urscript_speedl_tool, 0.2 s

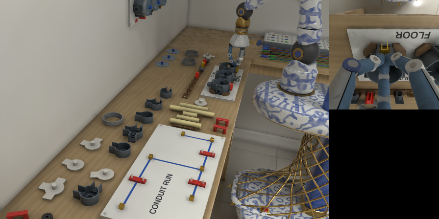R 373 593 1552, 0 100 0, -74 0 -68, 0, tips 0 -6 146, 4 3 146, -6 3 147. Base. Camera 655, 2 49 87, 100 -5 0

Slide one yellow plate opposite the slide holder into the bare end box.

speedl(in_tool([0.001, -0.003, -0.018, 0.00, 0.00, 0.00]), a=5)
rq_move(233)
set_thumb([0.000, -0.020, 0.010])
set_index([0.023, 0.015, 0.016])
set_middle([-0.022, 0.012, 0.015])
set_base([0.000, 0.000, 0.00])
